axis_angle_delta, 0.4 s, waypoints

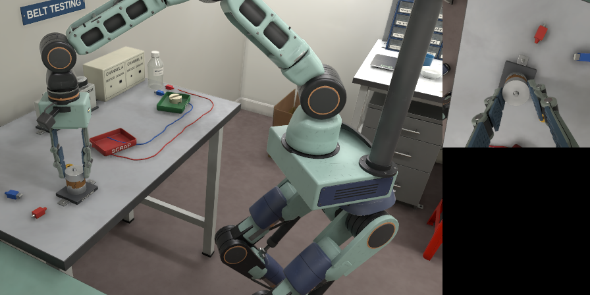R 611 -69 72, 0 0 -100, 98 -22 0, 42. Base. Camera 576 816 659, -30 -80 -52, -95 31 6

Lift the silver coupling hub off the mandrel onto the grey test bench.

position: -0.1 0.0 3.2; rotation: 0.03 -0.51 0.86 0.1; gripper: 3.7
base: 0.0 0.0 0.0
